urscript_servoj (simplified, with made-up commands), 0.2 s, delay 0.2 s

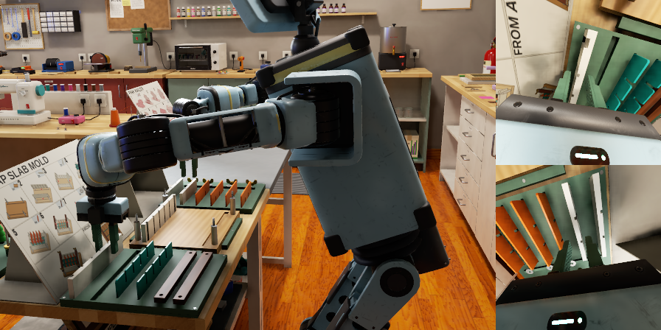R joints 101 54 -89 102 -98 83 -42, 496 -297 77, 1 1 -100, 100 -1 1, 26. L joints 109 36 -106 87 -91 72 -39, 543 218 38, 0 0 -100, -100 0 0, 28. Torso joints 446. Base. Camera -27 1306 555, 19 -95 -26, -98 -19 -2
right: servoj([1.7596, 0.9481, -1.5450, 1.7724, -1.7086, 1.4466, -0.7315])
right: rq_move(194)
left: servoj([1.9082, 0.6333, -1.8549, 1.5129, -1.5902, 1.2578, -0.6796])
left: rq_move(189)
set_torso([0.446])
set_base([0.000, 0.000, 0.0000])

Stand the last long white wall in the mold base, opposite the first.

left: servoj([1.8973, 0.6303, -1.8577, 1.5069, -1.5983, 1.2473, -0.6807])
